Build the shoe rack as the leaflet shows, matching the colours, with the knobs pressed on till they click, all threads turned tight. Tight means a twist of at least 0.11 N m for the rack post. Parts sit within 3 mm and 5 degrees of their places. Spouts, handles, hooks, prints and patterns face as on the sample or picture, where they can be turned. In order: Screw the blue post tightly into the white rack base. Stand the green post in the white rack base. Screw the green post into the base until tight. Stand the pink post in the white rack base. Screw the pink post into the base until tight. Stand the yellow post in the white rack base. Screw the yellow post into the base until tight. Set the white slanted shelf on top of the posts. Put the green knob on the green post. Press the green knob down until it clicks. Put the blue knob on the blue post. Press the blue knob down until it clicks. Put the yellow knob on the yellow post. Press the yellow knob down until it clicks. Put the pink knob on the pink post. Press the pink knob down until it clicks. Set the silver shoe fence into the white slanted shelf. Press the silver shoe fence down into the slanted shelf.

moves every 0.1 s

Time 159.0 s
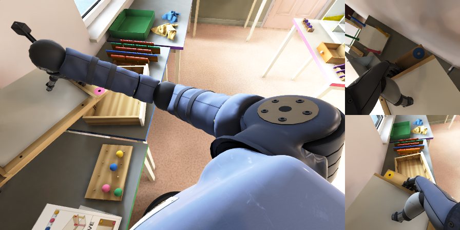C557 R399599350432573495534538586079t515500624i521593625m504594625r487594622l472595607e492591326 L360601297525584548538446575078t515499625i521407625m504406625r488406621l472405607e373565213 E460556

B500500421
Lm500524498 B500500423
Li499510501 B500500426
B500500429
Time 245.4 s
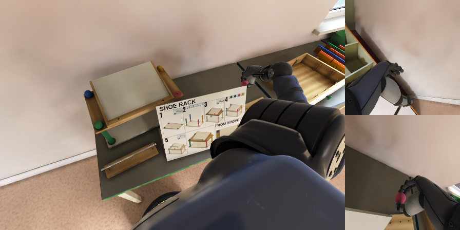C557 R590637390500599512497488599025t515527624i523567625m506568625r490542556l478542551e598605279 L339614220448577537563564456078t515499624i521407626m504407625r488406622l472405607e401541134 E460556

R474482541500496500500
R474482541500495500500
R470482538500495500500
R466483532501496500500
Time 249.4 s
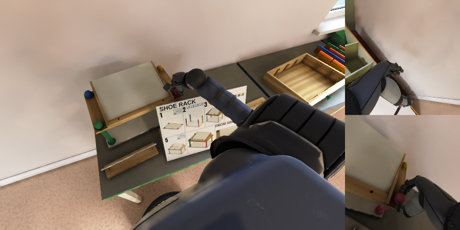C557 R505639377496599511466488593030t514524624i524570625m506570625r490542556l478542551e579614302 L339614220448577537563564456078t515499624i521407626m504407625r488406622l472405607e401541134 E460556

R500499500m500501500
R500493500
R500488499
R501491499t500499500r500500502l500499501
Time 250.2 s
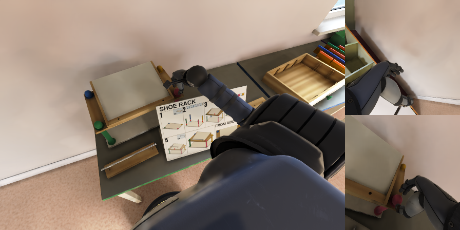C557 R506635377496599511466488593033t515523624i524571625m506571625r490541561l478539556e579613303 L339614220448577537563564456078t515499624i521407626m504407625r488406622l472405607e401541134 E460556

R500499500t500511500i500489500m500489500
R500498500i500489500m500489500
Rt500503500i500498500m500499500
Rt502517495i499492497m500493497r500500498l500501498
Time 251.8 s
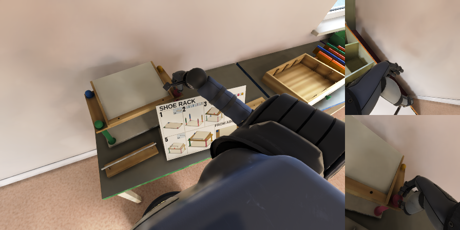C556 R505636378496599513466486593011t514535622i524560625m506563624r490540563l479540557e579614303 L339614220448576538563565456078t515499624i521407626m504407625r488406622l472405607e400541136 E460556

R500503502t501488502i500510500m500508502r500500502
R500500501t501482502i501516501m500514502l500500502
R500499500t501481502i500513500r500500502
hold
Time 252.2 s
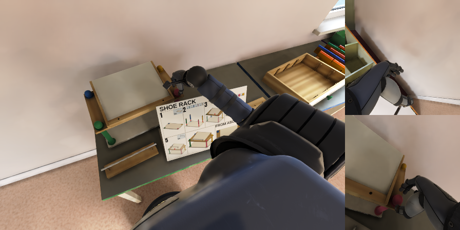C557 R505636377496599511466488593043t515518624i524576625m506576626r490540565l479540559e579614303 L339614220448577537563564456078t515499624i521407626m504407625r488406622l472405607e401541134 E460556

Rt500496500l500499501
hold
Rt500501500
hold
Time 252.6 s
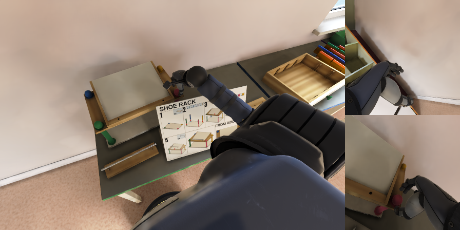C557 R505636377496599511466488593045t515516624i524577625m506576626r490540566l478539560e579614303 L339614220448577537563564456078t515499624i521407626m504407625r488406622l472405607e401541134 E460556

hold
R501500500
hold
R500501501
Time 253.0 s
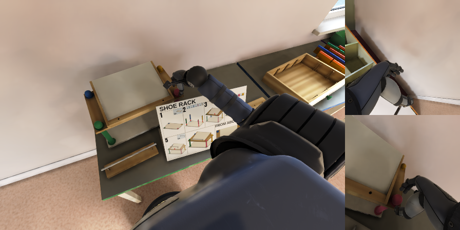C557 R506636377496599511466488593045t515517624i524577625m506576626r490540566l478539560e579614303 L339614220448576537563564456078t515499624i521407626m504407625r488406622l472405607e401541134 E460556

hold
R500500500
Lt500501500i500499500m500501500
Lt500503500i499496500m500514497r500507500l500502501
Lt500508500i497492499m500536483r500532491l502520504
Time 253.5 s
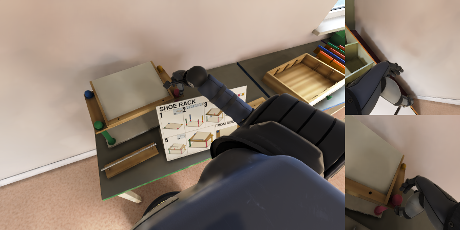C557 R506636377496599511466488593045t515517624i524577625m506576626r490540566l478539560e579614303 L339614220448577537563564456078t515501624i521405626m504411625r488408622l472405607e401541134 E460556

Lt500510499i495490498m501543463r501550467l506546493
Lt500509498i496492498m502533459r502542452l507553467
Li497496499m502514471r502520457l504532452
Lr500504477l501509463
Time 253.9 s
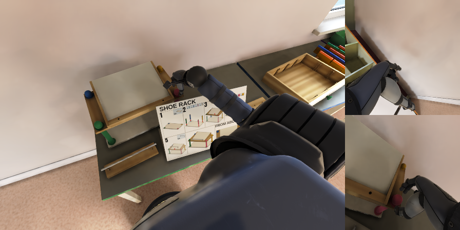C557 R506636377496599511466488593045t515517624i524577625m506576626r490540566l478539560e579614303 L339614220448577537563564456071t515511623i516394624m506456582r489460575l479463578e401541134 E460556

Lt500501500m500501494r501500492l500499486
Lm500500495l501500497
Lr500500499l501500498
R500495500 Lr500500499
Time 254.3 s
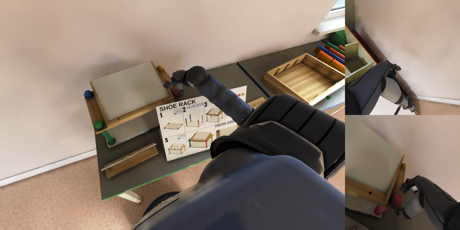C557 R506636377496599511466488593045t515517624i524577625m506576626r490540566l478539560e579614303 L339614220448577537563564456072t515512623i515395624m506457574r490460567l479462562e401541134 E460556

R500491500 Ll500500498
R500493500
R500497500 Ll500500499
Ll500499499
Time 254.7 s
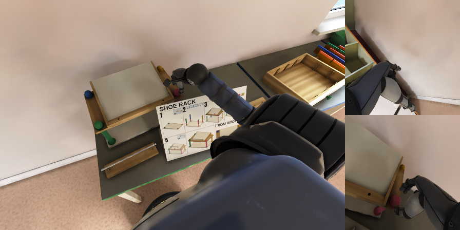C557 R506633377496599512466488593045t515517624i524577625m506576626r490540566l478539560e579613304 L339614220448577537563564456072t515512623i515395624m506456574r490460566l479462560e401541134 E460556

hold
hold
Rt500497500i499504501m500497498
Rt500489501i497513502m499483489
Rt500479500i495522500m499472472
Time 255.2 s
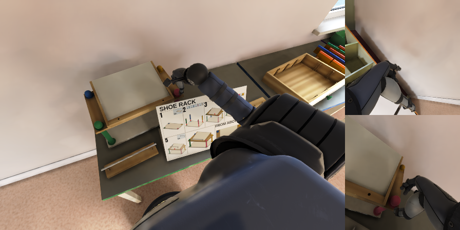C557 R506633377496599511466488593050t515510625i522586627m505565618r490540566l478539560e579613304 L339614220448577537563564456072t515512623i515395624m506456574r490460566l479461560e401541134 E460556

Rt500476499i494523498m500474461
Rt500482498i494515497m501485463
Rm501495481
Rm501498493
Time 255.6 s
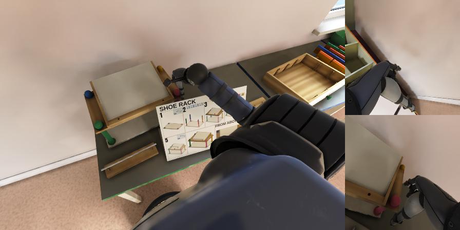C557 R506633377496599511466488593071t515489623i515605624m506543578r490540566l478539560e579613304 L339614220448577537563564456072t515512623i515395624m506456574r490460566l479461560e401541134 E460556

Rm500500496
R499500499t500507501i500497501 L501500501t500497501i500503501
R492500496t500515501i500489502 L507504506500501499500t500489501i500511501
R483499492501499500500t500514499i500489501 L514509513499503498500t500489501i500511501
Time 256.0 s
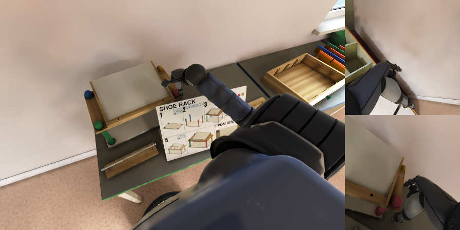C557 R503633376496599512466488593057t515499625i515598626m506544575r490540566l478539560e578614304 L341615222449577538563564455061t515505625i515403625m506456574r490460566l479461560e400541135 E460556

R472499488t500511495i500487497 L522514522498504497500t500489500i500512497
R463500483501499501500t500510488i500489491 L529518529498505496500t500491496i500513489
R459499481502498501500t501511485i501486483 L533521532498506495500t500489490i501514483
R458499480502498501500t501510488i501489486 L534521533497507495500t500488483i501511486
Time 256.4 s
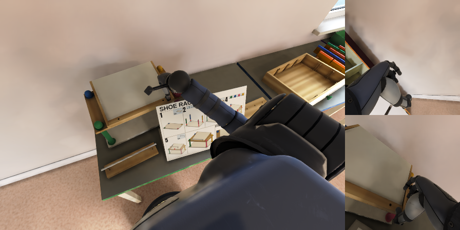C557 R487633368495599514464485592033t516514611i516579612m506544575r490540566l478539560e567619305 L354623234457581539562558448037t516491618i516421611m506456574r490460566l479461560e393546140 E460556

R457499479502498501500t501513493i501490492 L535521533497507495500t500490486i501510493
R457499479t501509497i501490498e466510501 L535521533497507495500t501489491i501510498
R459500477501498501500t501505499i501494500e468508499 L535522533497507495500t501490497i500505500
R462501474502498501500t501506500i501494500e471508494 L535521534497506496500t502489499i501505500
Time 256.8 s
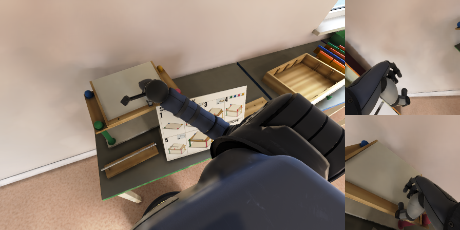C557 R468633359493598516461482591018t517524607i517569608m506544575r490540566l478539560e552623305 L370633249467586539560551439019t517477606i517431608m506457574r490460566l479461560e385555151 E460556

R471504468502498501500t500499500i501498499 L535521534497506496500t500499500i500502500
R482506463501498501500t500505497i501490495m500500498r500500498l501500498 L535521533496507495500t500495498i502509496m500500498r500499498l500500498
R495510459501499501500t500501500i500498500m501500500r500500501l501500500 L535521533496507496500t500501500i500502500m500500501r500499500l501500500e486525538
R505512456502498501500t501502500m500500501r500500501 L535520533497506496500t501498500m500500501e488525541
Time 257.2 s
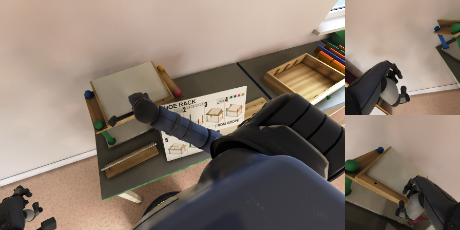C557 R462636342492598519460479589011t517528606i518564607m507543574r490540566l479539559e547627297 L386643264476590537557544430012t517474606i518436606m506457574r490459565l479461559e378567167 E460556

R511515457502498501500t501505499i501496499m500500499r500501500l500501500 L535520534497506496500t500498500i500502501m500500501l500500501e492527541
R513518459501498501500t500501500i500501500m499500500r500501500l500500501 L536521534496507496500t501489496i502511495m500500497r500500498l500500498e495526541
R512524464501498501500r499500500 L535521533496507496500t500499500i500499500m500499500r500501500l500501500e498524543
R510531470m500500501r500499501 L535521533496506496500m500500501l500500501e501523543
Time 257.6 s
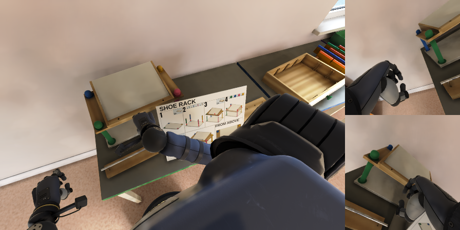C557 R467645325490597521458477587010t517529606i518565607m506543574r490540566l479539560e558628285 L402652278485593534552536423006t518468605i518439606m506456573r490460565l479461559e375578186 E460556

R507538478501499500500 L534521534496506496500r500500501l500500501e505523543
R505542486502498501500l500500499 L534522533496506496500t500502501e508522542
R503541493 L532525530496506496500e510520539
R501537497 L527527527496506497500e512518534
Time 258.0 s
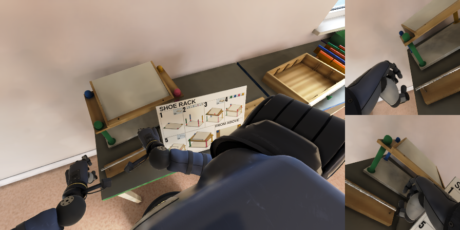C557 R468663319489597523456475586011t517529606i518565607m506543574r490540566l479539559e565627278 L417663292494596528547528416011t518471606i518435607m506457574r490460566l479461560e379588204 E460556

R500529499500499500500 L517525517497504498500e511515522
R500521500 L507521506499502499500e507510510
R500512500 L502513500
hold
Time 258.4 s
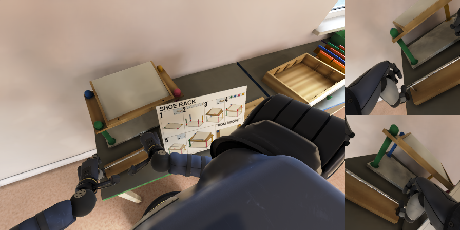C557 R468671319488597523455475586011t517529606i518565607m506543574r490540566l479539559e566627277 L421671295496596527544526414011t518472606i518435607m506457574r490460566l479461560e382593211 E460556

hold
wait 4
R500499500 L500500500
hold
hold
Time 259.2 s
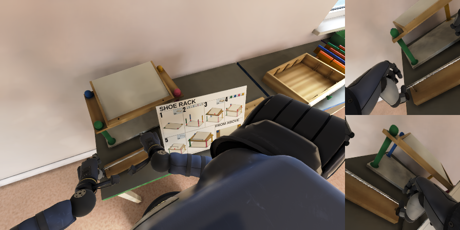C557 R468670319488597523455475586011t517529606i518565607m506543574r490540566l479539559e566627277 L421671295496596527544526414011t518472606i518435607m506457574r490460566l479461560e382593210 E460556

R500505500 L500505500
R500510500 L500510500
R500512499 L501512500
R500512499 L501512500
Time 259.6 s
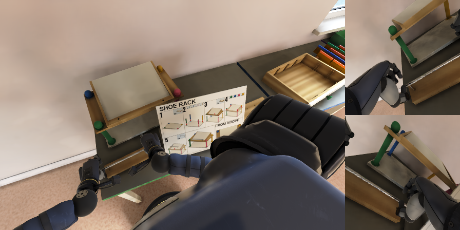C557 R468674319488597523455474586011t517529606i518565607m506543574r490540566l479539559e565627277 L421674295496596527544526414011t518472606i518435607m506457574r490460566l479461560e384595211 E460556

R500512500 L500511500
R500509500 L500510500
R500505500
hold
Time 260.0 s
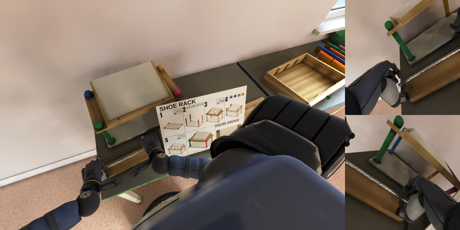C557 R468678319488597523455475586011t517529606i518565607m506543574r490540566l479539559e565627276 L421678295496596527544526414011t518472606i518435607m506457574r490460566l479461560e385597211 E460556

hold
hold
Rt500505500i500496500 Lt500495500i500504500
hold
Ri500496500 Li500504500
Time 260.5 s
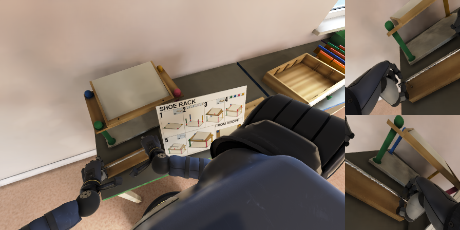C557 R468678319488597523455475586006t517532606i518563607m506543574r490540566l479539559e565627276 L421678295496596527544526414007t518468606i518437607m506457574r490460566l479461560e385597211 E460556

Ri500495500 Li501505500
Rt500501500 Lt500499500
Rt500501500i500495500 Lt500499500i501505500
Rt500502500i500495500 Lt500497500i500505500
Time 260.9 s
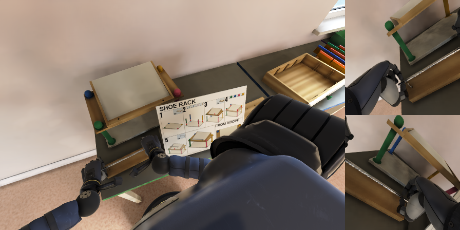C557 R468678319488597523455475586001t517534606i518558608m506543574r490540566l479539559e565627276 L421678295496596527544526414002t518466606i519442608m506457574r490460566l479461560e385597211 E460556

Rt500503500i500495500 Lt500497500i500505500
Rt500503500i500495500 Lt500497500i500505500
Rt500501500i500499500 Lt500501499i500501499
Rt501500499i501498498r500501499 L500501500t500498498i500502498m500500498r500500499l500500499
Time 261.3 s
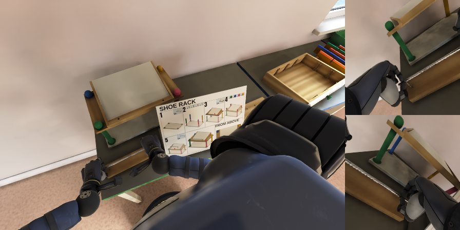C557 R468678319488597523455475586000t517536607i519555609m506543574r490540566l479539559e565627276 L421678295496596527544526414000t517465606i519446608m506457574r490460566l479461560e385597211 E460556

Rt501503498i501496497m500500497r500500497l500501498 Lt501495497i501504497m500500497r500500497l501500497
Rt501505497i501494497l501500497 Lm500500497
Rm500500497r500500497l501501497 Lt501494498i501506498m500500497r500500497l501499497
Rt500506497i501494497m500500497r500500497l501501498 Lm500500497r500500497l501500497
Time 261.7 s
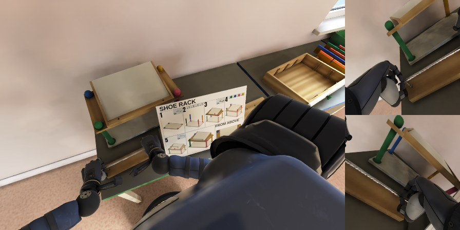C557 R468678319488597523455475586000t518536606i519554608m506543571r490540563l479540556e565627276 L421678295496596527544526414000t518464606i519446608m507457570r490460562l479460556e385597211 E460556

Rm500500497r500500497l500500498 Li501506497m500500497l500500498
Rm500500497r500500497l500500498 Lm500500497r500500497l500500498
Rm500500497r500500497l500500498 Lm500500497l500500498
R500495500 L500496500m500500497r500499497l500499498
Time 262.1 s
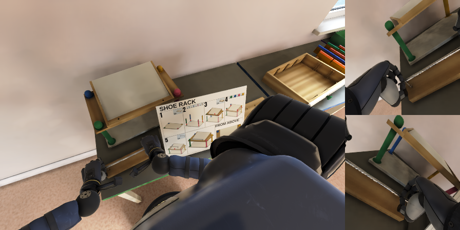C557 R468678319489597523455475586000t518536606i519554608m506544567r490540559l479540554e565627276 L421678295496596527544526414000t518464606i519446608m507456566r491460559l479460553e385597211 E460556

R500487500m500500497r500501497l500501498e503498505 L500487500e495492500
R500481500 L500481500m500499497l500499499e493489500
R500480500 L500480500r499499499l500499499e493490499
R501485500m500501498r499501499l500501499 L500485500e495493499
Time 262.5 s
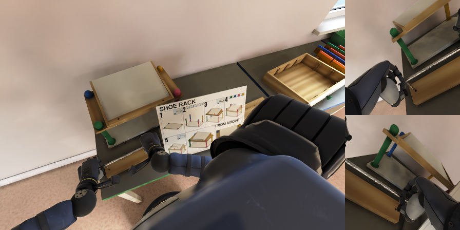C557 R468670319488597523455475586000t518536606i519554608m506544564r491541557l478541552e566627278 L421670295496596527544526414000t518464606i519446608m507456563r490459557l479459552e383593210 E460556

R500493501 L500493500
Lr500499499l500499499
R500500500r500502499l500500499
hold
R500494500 L500494500
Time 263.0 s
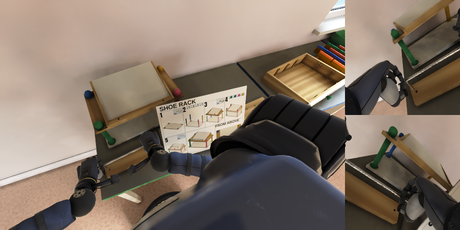C557 R468669319488597523455475586000t518536606i519554608m506545563r490543556l478542551e566627278 L421670295496596527544526414000t518464606i519446608m507455563r490458556l478458551e382593210 E460556

R500484501 L500484500
R500472502501500501500 L499472502
R498462504 L498462504501500500500e489481500
R496456509 L496456508e488477503
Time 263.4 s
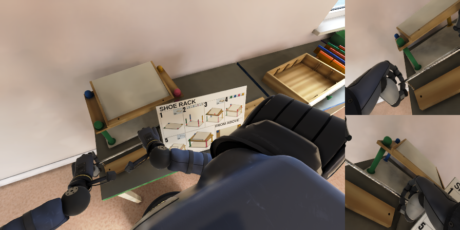C557 R468658320488596523456473586000t518536606i519554608m506545563r490543556l478542551e565627279 L420658296496596528544527415000t518464606i519446608m507455563r490458556l478458551e379587210 E460556

R494455515 L494456513e490477506
R492458520501500500500 L491458519e492477509
R489461524 L489460524501500500500e493476512
R488462526501499500500 L488461526
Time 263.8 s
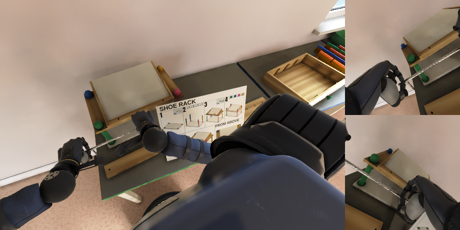C557 R464639329488596524456473585000t518536606i519554608m506545563r490543556l478542551e557628287 L417639304495596529544528415000t518464606i519446608m507455563r490458556l478458551e375577214 E460556

R488462527 L488462527
R491463529e475495529 L492464529501499501500
R498466532501500501500e483492530 L498466531
R510474533e500491525 L510473533
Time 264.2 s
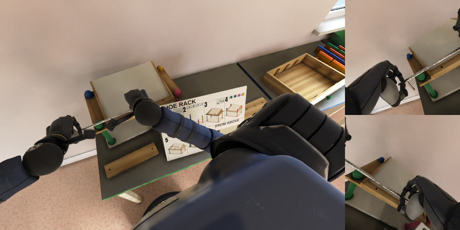C557 R461625340487596525455472585000t518536606i519554608m506545563r490543556l478542551e547626299 L413625315494595530545529415000t518464606i519446608m507455563r490458556l478458551e375569222 E460556

R525485533 L525484533
R535493532 L535492531501500501500e519502543
R538496531501500501500 L538497530e522505542
R535503527 L535503527e524508538
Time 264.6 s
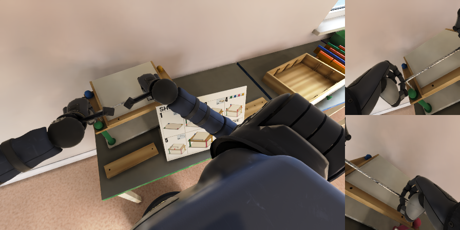C557 R474619356486596526455471585000t518536606i519554608m506545563r490543556l478542551e559621305 L427619331494595530545530416000t518464606i519446608m507455563r490458556l478458551e382568239 E460556

R529514523501500500500 L529514523501500500500e523511530
R520520516 L520520516
R509520507501500500500 L509520507
R501515501 L502516500
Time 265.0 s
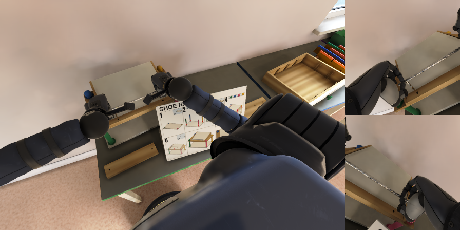C557 R483626363486595527455470584000t517536606i519554608m506545563r490543556l478542551e570618302 L436626338494595531545530416000t518464606i519446608m507455563r490458556l478458551e390574248 E460556

R499507499
L499501499
hold
hold
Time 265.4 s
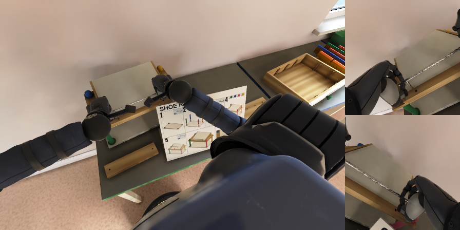C557 R483628363486595527455470584000t517536606i519554608m506545563r490543556l478542551e571619301 L436628338494595531545530416000t518464606i519446608m507455563r490458556l478458551e391575248 E460556

R500502500501500501500 L500502500502500501500
R500504499503500501500 L499504500503500502500
R500505499 L499505500
R500505499501501501500 L500505500501500501500
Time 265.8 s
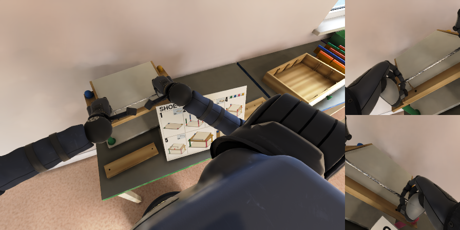C557 R483629363485594529456467583000t518536606i519554608m506545563r490543556l478542551e572619299 L436629338492594533544533417000t518464606i519446608m507455563r490458556l478458551e391577248 E460556

R500506500 L500506500t500495498i502506495r500499499
R500506500 L500506500
R500505500 L500505500
R500505499 L500504499
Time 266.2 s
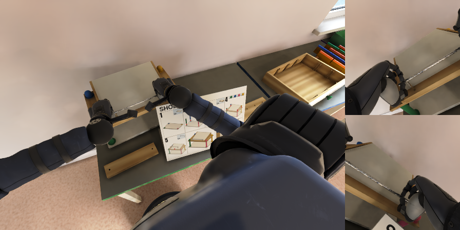C557 R483632363484594530457466584000t517536606i519554608m506545563r490543556l478542551e572620297 L436632338492594534544534417000t518464606i521446607m507455563r490457556l478458551e391578248 E460556

L500503499
L500502500
hold
hold
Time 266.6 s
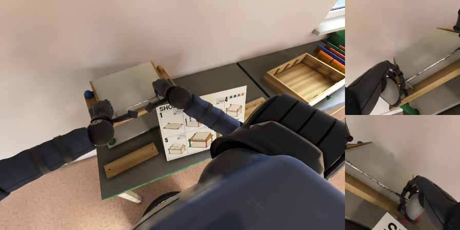C557 R483632363484594530457466584000t517537605i519554608m506545563r490543556l478542551e572620297 L436633338492594534544534417000t518464606i521446607m507455563r490457555l478458551e392579248 E460556

Rt501504499i501495497 Lt500497499i500505497
Rt500501500i500498499 Lt500499500i500502499
Rt500499500i500501500 Lt500501500i500499500
Rt500498500i500502500 Lt500502500i500498500
Rt500496501i500504500 Lt500504501i500496500
Rt500495501i499504500 Lt500505501i500496500
Rt500496500i499506500m500499505r500498504l500499504 Lt500503500i500496500m500500501r500500501
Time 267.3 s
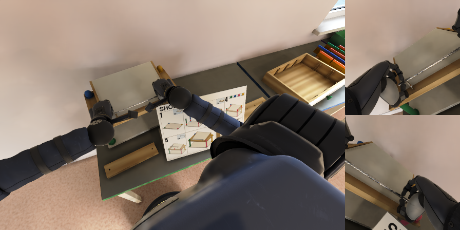C557 R483633363484594530457466584004t517533606i519558608m506545563r490543556l478542551e572620297 L436633338492594534544534417004t518468607i521442607m507455563r490457555l478458551e392579248 E460556

Rt500499500m500500506r500499504l500499503 Lt500500499i499496500m500501505r500501502l500501501
Rm500501507r500498507l501498505 Li498497501m500502507r500502506l501502505
R502498501499500499500m500500506r500499504l501499502 L501496500499500500500i498498500m500501507r500501504l500502504
R503497503498499499500m500499504r500500503l500500502 L501492501498500500500t499500500m500500506r500501506l501502506
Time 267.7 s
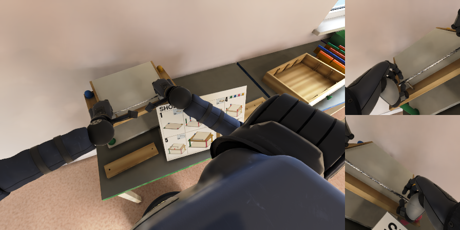C557 R484632363485594529456467584007t517532606i518562608m506544571r490541562l478540556e572620297 L436632338492594533544533417005t518468606i519438608m507457570r490459560l478460555e392578248 E460556

R504496503497499499500m500499503r500500502l500500502 L502493502496499501500r500501505e503490509
R504496503496500498500r500500502 L503497502493498502500i499500500l501501504
R504495504497500498500r500500502 L503499501493498502500m500500501
R504496504497500498500m500500501r500500502l500500502 L502499501495498502500t500500501r500500501l500500501
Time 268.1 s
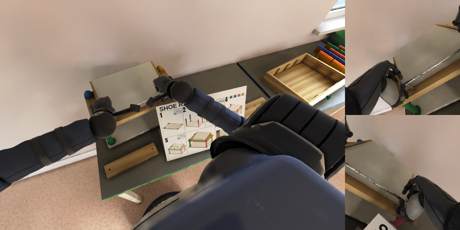C557 R485631364487596525455472585006t517532606i518562608m506543573r490541565l478540557e573618301 L437631338489596525545528415006t517468606i518438608m507457573r490460565l479461559e393575252 E460556

L501500501497499501500
R501499500r500499501l501500501 L500500500
Rl501500501
hold
Rt500504500i500495500 Lt500496500i500504500
